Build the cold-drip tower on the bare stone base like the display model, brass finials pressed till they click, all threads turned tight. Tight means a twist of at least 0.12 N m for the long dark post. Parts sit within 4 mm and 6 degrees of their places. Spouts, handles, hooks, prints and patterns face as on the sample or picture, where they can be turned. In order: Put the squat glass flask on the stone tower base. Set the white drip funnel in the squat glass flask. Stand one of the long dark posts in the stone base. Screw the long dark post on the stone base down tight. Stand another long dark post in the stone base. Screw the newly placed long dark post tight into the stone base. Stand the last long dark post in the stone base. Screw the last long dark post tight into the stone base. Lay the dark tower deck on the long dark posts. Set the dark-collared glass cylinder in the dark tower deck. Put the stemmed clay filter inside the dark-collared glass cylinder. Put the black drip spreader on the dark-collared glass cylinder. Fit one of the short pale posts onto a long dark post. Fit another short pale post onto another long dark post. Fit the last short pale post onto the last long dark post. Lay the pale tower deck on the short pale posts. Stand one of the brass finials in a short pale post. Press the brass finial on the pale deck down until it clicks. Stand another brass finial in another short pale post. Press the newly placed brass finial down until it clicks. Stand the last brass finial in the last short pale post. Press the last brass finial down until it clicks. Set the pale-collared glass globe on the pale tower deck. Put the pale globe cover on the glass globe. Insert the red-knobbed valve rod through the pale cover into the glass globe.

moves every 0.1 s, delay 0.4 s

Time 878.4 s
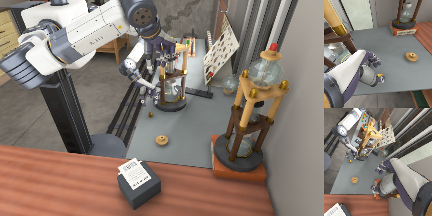C537 R499572399500600500547500588045t515516624i524577626m506577625r490540566l479539559e417557370 L488660463504587450400500491037t515479625i523427625m506427625r490460566l478461560e480597562

hold
hold
L500504500
L500508500
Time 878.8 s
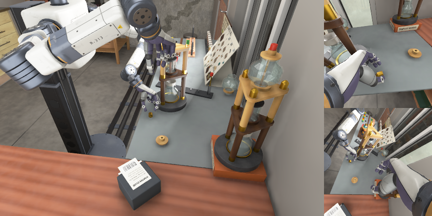C537 R499571399500600500547500588045t515516624i524577626m506577625r490540566l479539559e417557369 L488665464505587450400500491037t515479625i523427625m506427625r490460566l478461560e480598562

L500515500499499500500
L500519500t500494500i500505500m500505500
L500518500500500500500
L500513500t500494500i500505500m500505500
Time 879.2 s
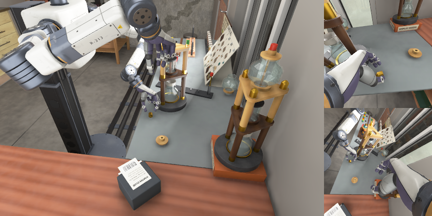C537 R499571399500600500547500588045t515516624i524577626m506577625r490540566l479539559e417557369 L488666464505587450400500491037t515479625i523427625m506427625r490460566l478461560e479599561

Lt500495500i500505500m500505500
Lt500495500i500505500m500505500
Lt500495500i500505500m500505500
Lt499500500i500505500m500501500
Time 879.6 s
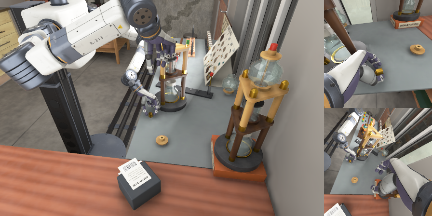C537 R499572399500600500547500588045t515516624i524577626m506577625r490540566l479539559e417557369 L488673463505586450400500490026t515473625i523432625m506432625r490460566l478461560e477604561

Lt500498499i500501499
Lt500489497i499504499m500504499r500500499l501500499
Lt502480494i499506498m500508497r500500497l501500497
Lt502477492i499510497m500511496
